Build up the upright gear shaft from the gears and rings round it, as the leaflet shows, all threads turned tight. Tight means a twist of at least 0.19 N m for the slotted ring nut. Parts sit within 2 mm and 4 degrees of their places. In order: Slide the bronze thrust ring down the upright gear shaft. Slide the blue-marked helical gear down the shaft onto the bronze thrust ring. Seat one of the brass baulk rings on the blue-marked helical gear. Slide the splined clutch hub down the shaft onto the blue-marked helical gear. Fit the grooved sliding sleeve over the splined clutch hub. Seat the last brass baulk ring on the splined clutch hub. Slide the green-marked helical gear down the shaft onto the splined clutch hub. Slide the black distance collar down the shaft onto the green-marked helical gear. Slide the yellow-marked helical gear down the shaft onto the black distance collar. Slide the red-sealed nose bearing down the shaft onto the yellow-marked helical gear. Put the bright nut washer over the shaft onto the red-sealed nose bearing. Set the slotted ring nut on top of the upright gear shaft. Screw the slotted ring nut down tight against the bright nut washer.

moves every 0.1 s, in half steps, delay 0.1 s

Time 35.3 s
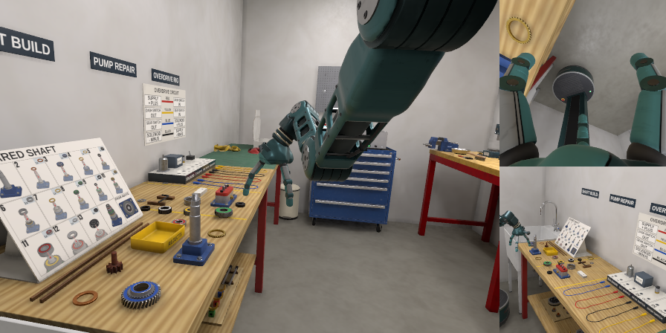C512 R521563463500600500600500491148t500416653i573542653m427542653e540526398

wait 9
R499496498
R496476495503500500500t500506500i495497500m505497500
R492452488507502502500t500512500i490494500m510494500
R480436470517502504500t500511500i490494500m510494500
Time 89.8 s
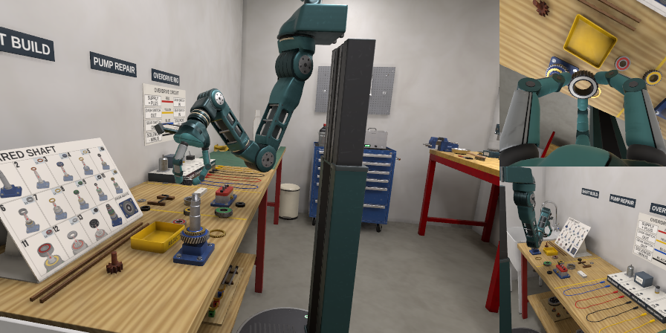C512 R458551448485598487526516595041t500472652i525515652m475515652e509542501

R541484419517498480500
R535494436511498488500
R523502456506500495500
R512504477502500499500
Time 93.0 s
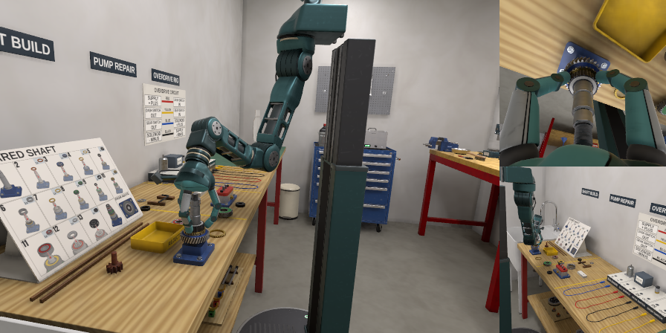C512 R468575429500600500526500597047t500469652i528516652m472516653e513541493

R500496500
R500478500t500492500i506504500m494504500
R500452500t500487500i511506500m489506500
R500422500t500483500i515508500m486508500
R501404504t500482500i516509500m484509500
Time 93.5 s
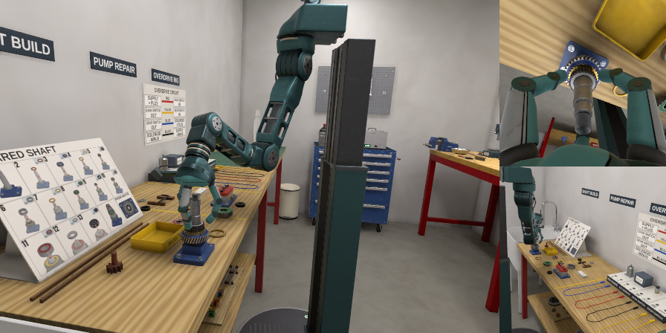C512 R468569429500600500526500597065t500459653i535520653m465520653e510539491

R497398518494502505500t500486500i513507500m487508500
R496408538488506510500
R494434563482508516500
R491460584479510518500
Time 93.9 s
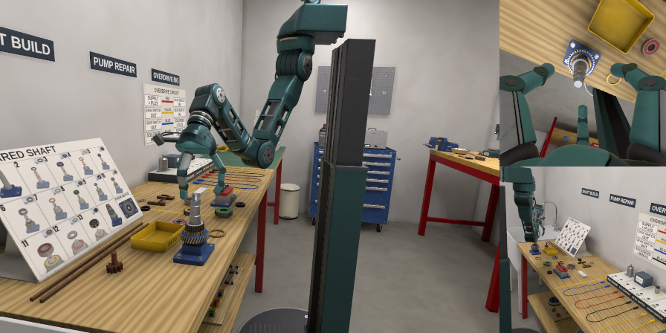C512 R467549434494600494528508596098t500443653i549529653m450529653e508539491

R489484597479512521500
R488498603481514521500
R486512607489516515500
R485518608495518510500
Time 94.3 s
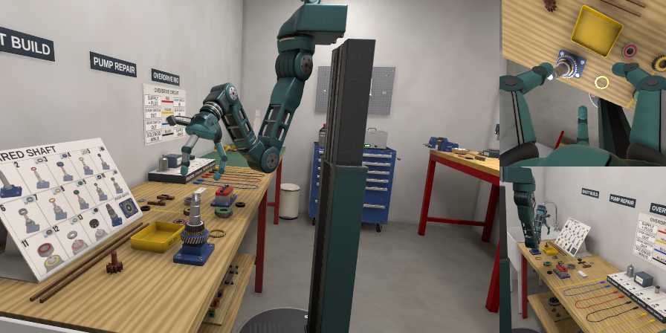C512 R464546451480596481533525591099t500442653i550529653m450529653e515545504

R484526607501520504500
R484530607504522502500
R484532607506522500500
R485534605506522500500
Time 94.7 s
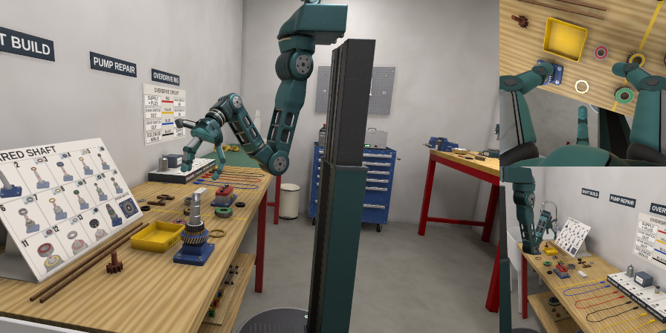C512 R460551476473595483546528584099t500442653i550529653m450529653e527549518

R484536604506522500500
R485538602506522500500
R485540602508524501500
R485542602510524499500
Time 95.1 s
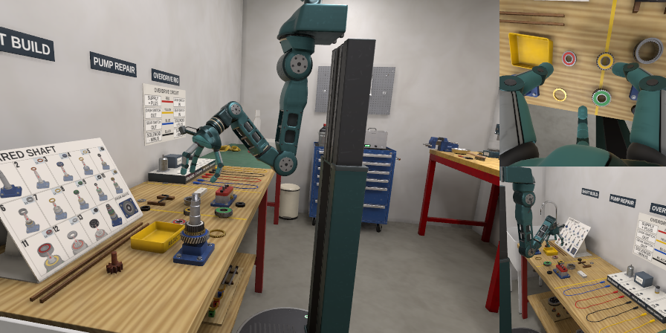C512 R457557495471595490557526578099t500442653i550529653m450529653e534550521

R484544601510524499500
R486544600508522501500
R486546597506522500500
R486544591503520500500
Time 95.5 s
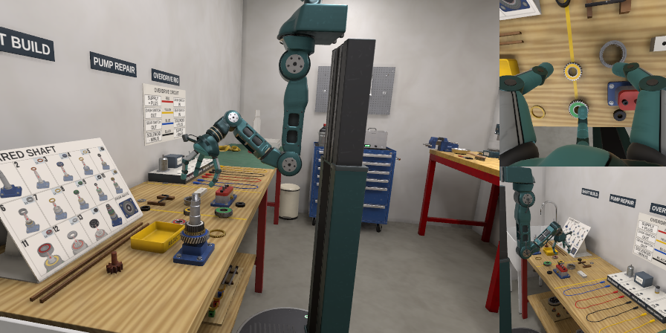C512 R454568519471596501571521568099t500442653i550529653m450529653e539550521

R489540570500514500500
R492530546500508500500
R497518524
hold
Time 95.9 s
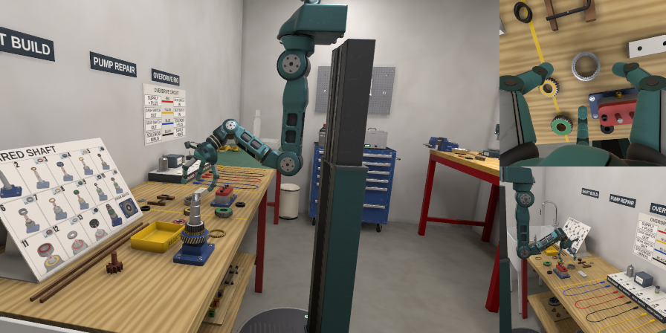C512 R452575532471596503576521561099t500442653i550529653m450529653e539550521

hold
hold
R490512498499502490500t500505500i496498500m503498500
R480524499499502480500
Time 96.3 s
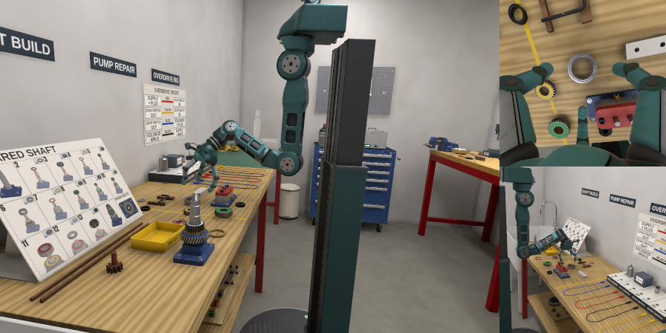C512 R452576533472596503577521561099t500442653i550529653m450529653e538550522

R472536501496500471500t500505500i496498500
R473544502495500467500t500504500i496498500m504498500
R479546503495500470500t500504500i496498500m504498500
R487544500496500477500t500504500i496498500
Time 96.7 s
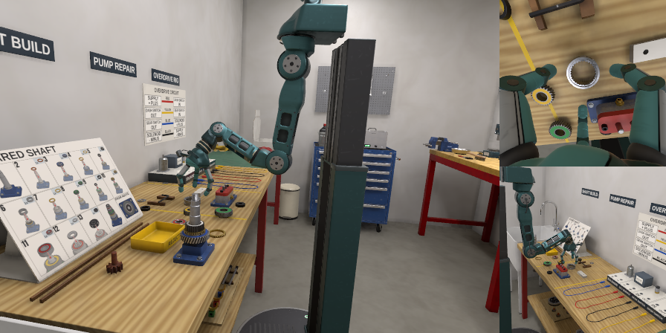C512 R447584533492600501580506560089t500448653i545526653m454527653e524549526

R496540501498500489500t500505500i496498500m504498500
R500534500t500505500i496498500m504498500
R500520500500500500500t500505500i496497500m504498500
R500508500t500505500i496497500m504497500
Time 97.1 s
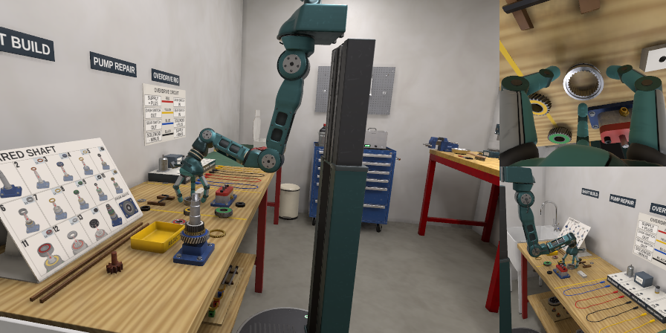C512 R447592533500600500580500560078t500454653i541524653m458524653e522549526

Rt500505500i496497500m505497500
Rt500505500i496497500
Rt500505500i495497500m505497500
Rt500505500i495497500m505497500
